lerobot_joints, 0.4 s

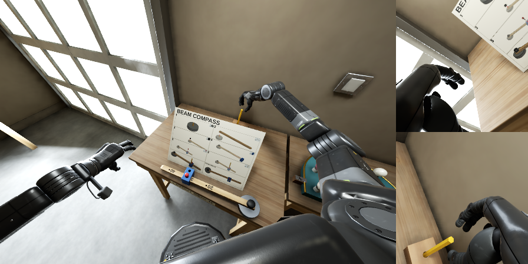R joints 52 52 -41 68 59 -52 4, 622 -453 181, 15 0 -99, 99 2 15, 38, tips 15 20 125, 24 73 125, 6 73 125, -10 41 66, -21 39 60. L joints 29 66 -49 127 28 -36 25, 442 200 169, 44 -5 -89, -67 64 -37, 84, tips 15 3 124, 24 -97 126, 7 -97 125, -10 -40 66, -21 -39 60. Torso joints 385. Base. Head -15 47. Camera 69 -21 656, 66 -18 -73, -26 -97 0
{"right_j1.pos": 52.4, "right_j2.pos": 52.4, "right_j3.pos": -40.6, "right_j4.pos": 68.3, "right_j5.pos": 59.4, "right_j6.pos": -51.5, "right_j7.pos": 4.4, "right_grip.pos": 40, "right_thumb_x.pos": 15.2, "right_thumb_y.pos": 19.9, "right_thumb_z.pos": 124.6, "right_index_x.pos": 23.8, "right_index_y.pos": 72.9, "right_index_z.pos": 125.1, "right_middle_x.pos": 6.3, "right_middle_y.pos": 73.2, "right_middle_z.pos": 125.3, "right_ring_x.pos": -9.7, "right_ring_y.pos": 40.5, "right_ring_z.pos": 65.8, "right_little_x.pos": -21.4, "right_little_y.pos": 39.0, "right_little_z.pos": 59.7, "left_j1.pos": 29.2, "left_j2.pos": 66.0, "left_j3.pos": -49.0, "left_j4.pos": 126.5, "left_j5.pos": 27.7, "left_j6.pos": -36.1, "left_j7.pos": 24.6, "left_grip.pos": 88, "left_thumb_x.pos": 14.9, "left_thumb_y.pos": 3.0, "left_thumb_z.pos": 124.3, "left_index_x.pos": 24.0, "left_index_y.pos": -96.5, "left_index_z.pos": 125.6, "left_middle_x.pos": 6.6, "left_middle_y.pos": -96.6, "left_middle_z.pos": 125.3, "left_ring_x.pos": -9.8, "left_ring_y.pos": -39.9, "left_ring_z.pos": 65.9, "left_little_x.pos": -21.4, "left_little_y.pos": -38.6, "left_little_z.pos": 59.6, "t1.pos": 384.5, "forward.pos": 0.0, "left.pos": 0.0, "turn_left.pos": 0.0, "pan.pos": -15.0, "tilt.pos": 47.1}

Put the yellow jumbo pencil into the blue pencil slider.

{"right_j1.pos": 46.8, "right_j2.pos": 52.3, "right_j3.pos": -40.9, "right_j4.pos": 70.1, "right_j5.pos": 55.1, "right_j6.pos": -45.0, "right_j7.pos": 7.3, "right_grip.pos": 39, "right_thumb_x.pos": 15.1, "right_thumb_y.pos": 21.9, "right_thumb_z.pos": 124.6, "right_index_x.pos": 23.8, "right_index_y.pos": 71.9, "right_index_z.pos": 125.1, "right_middle_x.pos": 6.3, "right_middle_y.pos": 71.8, "right_middle_z.pos": 125.3, "right_ring_x.pos": -9.7, "right_ring_y.pos": 40.6, "right_ring_z.pos": 65.2, "right_little_x.pos": -21.2, "right_little_y.pos": 39.0, "right_little_z.pos": 59.8, "left_j1.pos": 29.2, "left_j2.pos": 66.0, "left_j3.pos": -49.0, "left_j4.pos": 126.5, "left_j5.pos": 27.7, "left_j6.pos": -36.1, "left_j7.pos": 24.6, "left_grip.pos": 88, "left_thumb_x.pos": 14.9, "left_thumb_y.pos": 2.9, "left_thumb_z.pos": 124.3, "left_index_x.pos": 24.0, "left_index_y.pos": -96.6, "left_index_z.pos": 125.6, "left_middle_x.pos": 6.6, "left_middle_y.pos": -96.7, "left_middle_z.pos": 125.3, "left_ring_x.pos": -9.9, "left_ring_y.pos": -39.8, "left_ring_z.pos": 65.9, "left_little_x.pos": -21.0, "left_little_y.pos": -39.1, "left_little_z.pos": 59.3, "t1.pos": 384.5, "forward.pos": 0.0, "left.pos": 0.0, "turn_left.pos": 0.0, "pan.pos": -14.9, "tilt.pos": 47.1}
